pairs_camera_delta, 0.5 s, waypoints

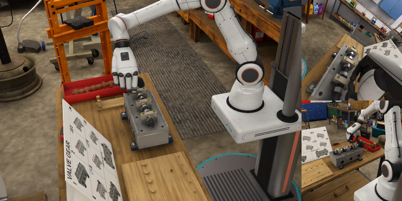R -79 -43 1512, 6 83 56, 15 55 -82, 0, tips 25 53 155, 26 81 157, 9 62 105, -14 57 94, -30 55 84. Base. Camera 958, -5 -83 -56

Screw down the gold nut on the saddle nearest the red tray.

position x=+0 y=-1 z=+2 rotation rx=+1.6 ry=+25.6 rz=+17.4 thumb thumb_x=+0 thumb_y=+4 thumb_z=-2 index index_x=+0 index_y=-6 index_z=-2 middle middle_x=+0 middle_y=+0 middle_z=-1 ring ring_x=+0 ring_y=+0 ring_z=-2 little little_x=+0 little_y=+0 little_z=+0 | base forward=+0 left=+0 turn_left=+0.0
